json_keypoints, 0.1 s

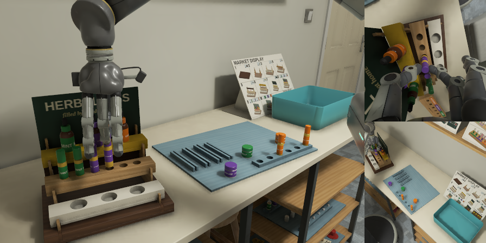R 698 59 199, -1 4 -100, -50 87 4, 13, tips 0 -20 175, 30 96 176, 0 17 177, -30 95 176. Base. Camera 297 629 475, 32 -89 -34, -94 -34 0
{"arm": {"points": [699.0, 54.4, 318.9, 705.8, 44.4, 198.4, 689.2, 73.3, 199.7], "thumb": [0.0, -19.6, 175.5], "index": [30.3, 96.1, 176.2], "middle": [0.0, 17.0, 177.3], "ring": [-30.3, 95.0, 176.3]}, "base": [0.0, 0.0, 0.000]}

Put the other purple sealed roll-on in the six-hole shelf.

{"arm": {"points": [699.3, 53.5, 313.8, 702.8, 49.2, 193.5, 692.9, 66.5, 194.3], "thumb": [0.0, -9.5, 171.8], "index": [30.3, 95.7, 176.3], "middle": [0.0, 1.2, 170.9], "ring": [-30.3, 95.8, 175.8]}}
